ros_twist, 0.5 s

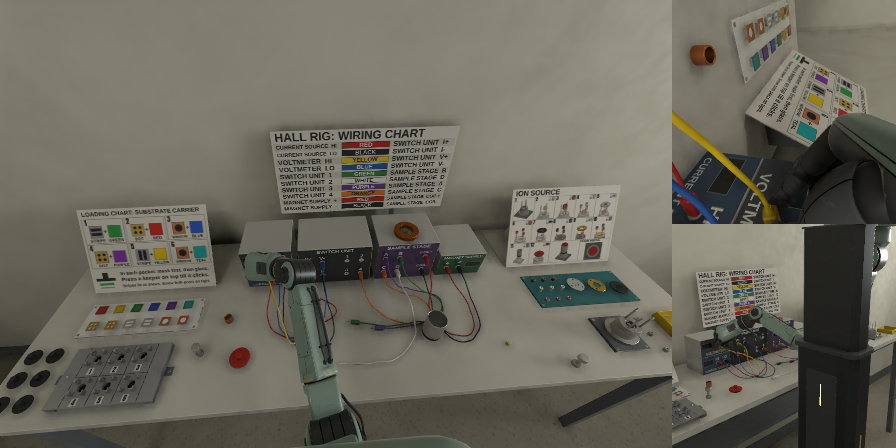R -146 672 145, 2 77 -64, -100 5 2, 0, tips 20 44 149, 27 68 152, 8 54 75, -13 52 67. Base. Head 86 42. Camera 36 82 840, 5 74 -67, 100 -7 0

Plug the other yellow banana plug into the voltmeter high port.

twist: {linear: {x: 0.002, y: 0.016, z: -0.001}, angular: {x: 0.00, y: 0.00, z: 0.00}}
gripper: {position: 0.000}
thumb: {thumb_x: 0.006, thumb_y: 0.029, thumb_z: -0.018}
index: {index_x: 0.009, index_y: -0.026, index_z: -0.019}
middle: {middle_x: 0.000, middle_y: 0.000, middle_z: 0.000}
ring: {ring_x: 0.000, ring_y: 0.000, ring_z: 0.000}
cmd_vel: {linear: {x: 0.000, y: 0.000}, angular: {z: 0.002}}
head: {pan: 0.00, tilt: 0.00}
